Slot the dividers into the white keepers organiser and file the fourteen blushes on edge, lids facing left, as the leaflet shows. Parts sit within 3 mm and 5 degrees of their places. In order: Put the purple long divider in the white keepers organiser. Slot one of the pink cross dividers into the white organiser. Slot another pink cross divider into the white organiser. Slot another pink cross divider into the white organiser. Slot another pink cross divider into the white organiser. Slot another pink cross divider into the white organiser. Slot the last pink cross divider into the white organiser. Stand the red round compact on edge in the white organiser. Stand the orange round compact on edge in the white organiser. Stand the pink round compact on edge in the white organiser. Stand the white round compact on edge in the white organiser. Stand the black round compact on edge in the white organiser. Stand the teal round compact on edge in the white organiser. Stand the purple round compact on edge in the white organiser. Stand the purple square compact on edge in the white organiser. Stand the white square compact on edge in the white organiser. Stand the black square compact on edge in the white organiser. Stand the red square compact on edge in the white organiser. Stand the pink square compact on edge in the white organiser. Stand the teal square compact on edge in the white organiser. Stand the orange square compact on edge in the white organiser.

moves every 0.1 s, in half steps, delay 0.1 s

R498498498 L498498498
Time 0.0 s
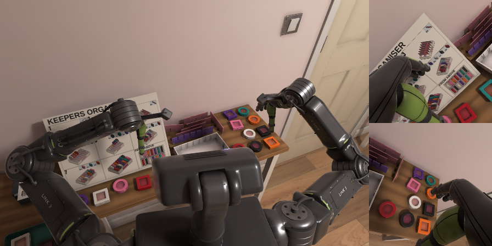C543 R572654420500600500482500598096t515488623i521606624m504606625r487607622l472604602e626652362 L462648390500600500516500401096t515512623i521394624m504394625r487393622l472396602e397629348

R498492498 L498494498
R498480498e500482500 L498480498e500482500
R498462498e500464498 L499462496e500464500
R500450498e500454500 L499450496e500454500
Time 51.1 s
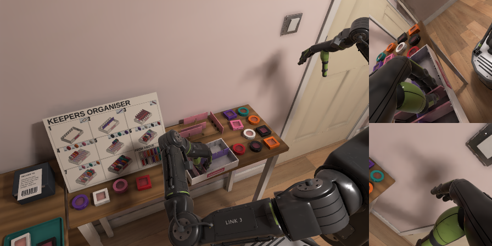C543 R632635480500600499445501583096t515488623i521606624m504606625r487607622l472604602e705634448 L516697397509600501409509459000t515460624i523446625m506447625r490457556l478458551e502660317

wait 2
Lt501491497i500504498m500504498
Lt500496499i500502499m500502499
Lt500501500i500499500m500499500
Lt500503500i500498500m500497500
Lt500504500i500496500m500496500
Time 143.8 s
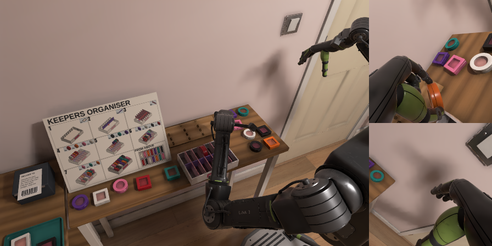C543 R632635480500600499445501583096t515488623i521606624m504606625r487607622l472604602e705634448 L541684439506597524485524404030t515485624i515425625m507455563r490458556l478458551e526685342

L450486463488476472500
L450486465488478472500
L448486465488478472500
L448486463488478472500
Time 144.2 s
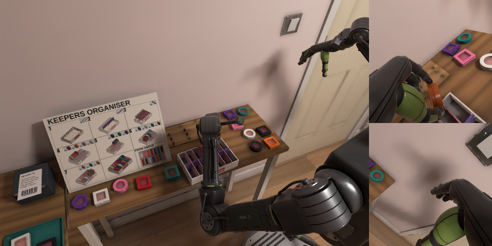C543 R632635480500600499445501583096t515488623i521606624m504606625r487607622l472604602e705634448 L531682431524596517507516402030t515485624i515425625m507455563r490458556l478458551e524685338

L449486461488478472500
L448486463490478472500
L448488463490478472500
L450488463488476472500
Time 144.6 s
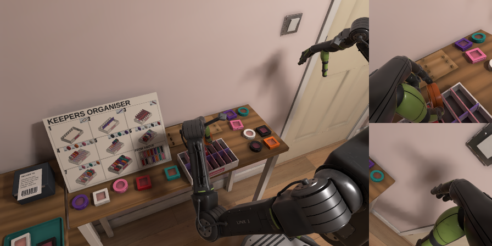C543 R632635480500600499445501583096t515488623i521606624m504606625r487607622l472604602e705634448 L520679423542590515525504403030t515485624i515425625m507455563r490458556l478458551e520683334

L452490463487478474500
L458502468489482478500
L465516475492486483500
L482526485495492489500
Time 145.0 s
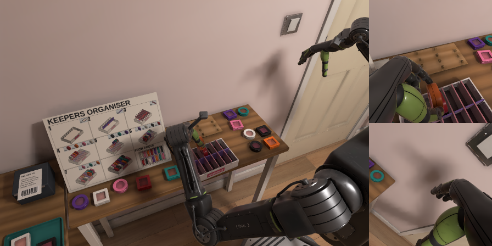C543 R632635480500600499445501583096t515488623i521606624m504606625r487607622l472604602e705634448 L511679416555582515539490409030t515485624i515425625m507455563r490458556l478458551e518682330

L495530493
L500518498
hold
hold
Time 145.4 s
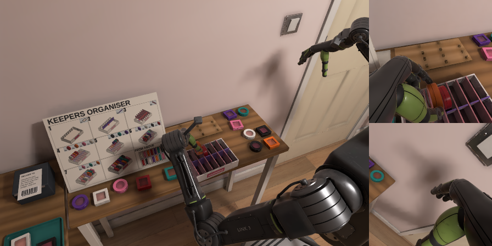C543 R632635480500600499445501583096t515488623i521606624m504606625r487607622l472604602e705634448 L509683415558580515541488410030t515485624i515425625m507455563r490458556l478458551e519683328

hold
L502502500500498500500
L504508503500496500500
L504520503
L502532500500498502500e517518496
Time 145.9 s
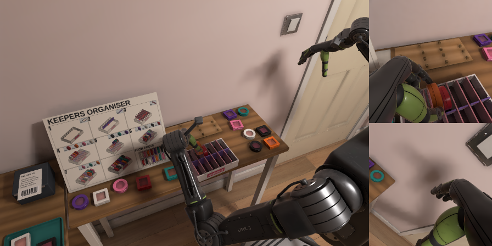C543 R632635480500600499445501583096t515488623i521606624m504606625r487607622l472604602e705634448 L510685415557580516542488410030t515485624i515425625m507455563r490458556l478458551e520684328

L500538500
L500536498
L500524498
L500514498
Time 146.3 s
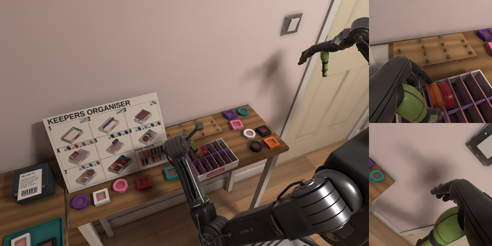C543 R632635480500600499445501583096t515488623i521606624m504606625r487607622l472604602e705634448 L510692415557581516543488411030t515485624i515425625m507455563r490458556l478458551e523687326

L500504498
L500500498
hold
hold
